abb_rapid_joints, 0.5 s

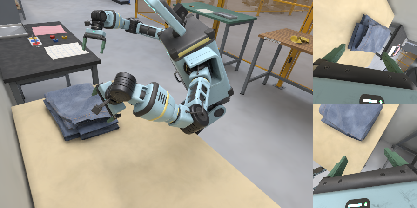R joints 124 40 -71 85 101 -79 -19, 619 -159 245, 24 51 -83, 91 -42 1, 110. L joints 94 67 -28 83 -77 94 -130, 553 447 251, 38 -55 -75, 43 -61 66, 110. Torso joints 352. Base. Camera 501 1120 750, -19 -79 -59, -98 19 6
T_ROB_R: MoveAbsJ [123.5,40.4,-70.6,85.0,101.3,-78.6,-19.1], vmax, fine, tool0;
T_ROB_R: g_MoveTo 109.8;
T_ROB_L: MoveAbsJ [94.1,67.1,-28.4,82.7,-76.6,94.1,-129.8], vmax, fine, tool0;
T_ROB_L: g_MoveTo 110.0;
Set_torso [352.1];
Set_base [0.0,0.0,0.0];

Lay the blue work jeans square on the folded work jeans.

T_ROB_L: MoveAbsJ [91.6,69.6,-27.0,83.4,-74.4,92.9,-131.0], vmax, fine, tool0;
Set_base [0.2,0.0,0.0];
